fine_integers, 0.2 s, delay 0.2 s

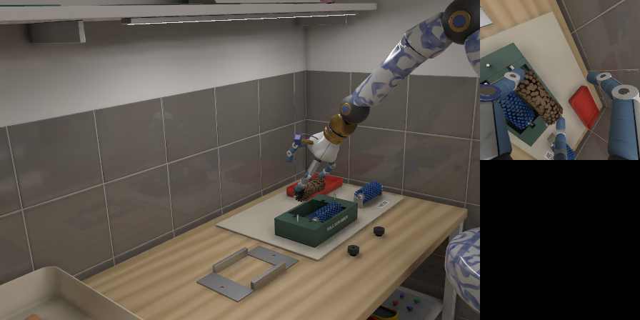R 657 25 164, 63 3 -78, 44 -84 32, 111, tips 0 -68 146, 48 28 147, -57 34 146. Base. Camera -127 1042 586, 69 -67 -28, -71 -70 -4
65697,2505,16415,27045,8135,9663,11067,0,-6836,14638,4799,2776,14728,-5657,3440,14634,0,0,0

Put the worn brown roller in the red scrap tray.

68799,-2731,16349,26919,7948,10003,6179,100,-4798,14637,3115,1810,14555,-3487,1378,14513,-8,-4,0
